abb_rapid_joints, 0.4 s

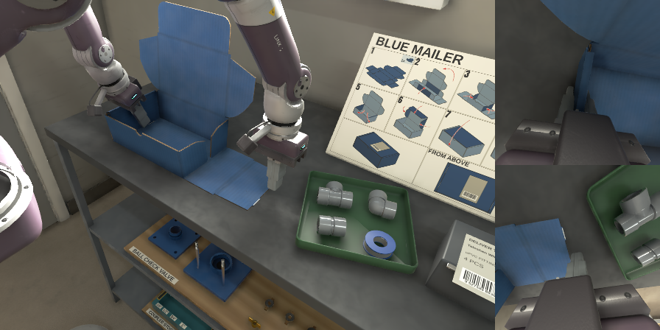R joints 14 51 19 78 -1 32 -14, 502 -302 44, 0 0 -100, 1 -100 0, 0. L joints -9 47 24 97 19 -11 -9, 510 128 24, 39 0 -92, 2 -100 1, 17. Torso joints 795. Base. Camera 27 -559 505, 65 45 -62, 59 -80 4
T_ROB_R: MoveAbsJ [14.0,51.3,19.0,77.6,-0.7,32.3,-14.1], vmax, fine, tool0;
T_ROB_R: g_MoveTo 0.0;
T_ROB_L: MoveAbsJ [-9.4,47.0,23.7,97.0,19.3,-10.7,-9.0], vmax, fine, tool0;
T_ROB_L: g_MoveTo 16.6;
Set_torso [794.7];
Set_base [0.0,0.0,0.0];

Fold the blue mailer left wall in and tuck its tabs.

T_ROB_R: MoveAbsJ [14.1,51.3,18.9,77.6,-0.8,32.5,-14.1], vmax, fine, tool0;
T_ROB_R: g_MoveTo 0.4;
T_ROB_L: MoveAbsJ [-10.2,47.0,24.4,97.6,20.8,-14.1,-9.6], vmax, fine, tool0;
T_ROB_L: g_MoveTo 20.7;
Set_torso [793.3];
Set_base [0.1,0.0,0.0];
